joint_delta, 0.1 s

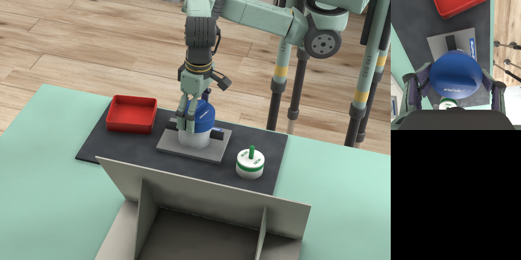R joints 64 107 -75 87 -73 105 -62, 729 -156 96, 0 0 -100, -100 -1 0, 95. Torso joints 554. Camera 1892 395 1114, -70 -33 -64, -46 89 4

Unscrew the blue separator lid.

R500505495500509498211491
